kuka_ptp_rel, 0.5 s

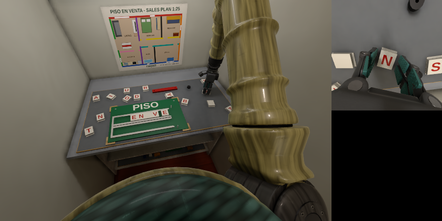R joints 130 17 -31 94 23 -37 80, 680 -631 45, 0 0 -100, 76 -65 0, 57. Torso joints 632. Head -25 48. Camera 122 -34 649, 61 -28 -74, -42 -91 0

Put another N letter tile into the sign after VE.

PTP_REL {A1 -0.76, A2 0.62, A3 0.26, A4 -0.26, A5 0.11, A6 0.60, A7 -0.32}
GRIP(39.7)
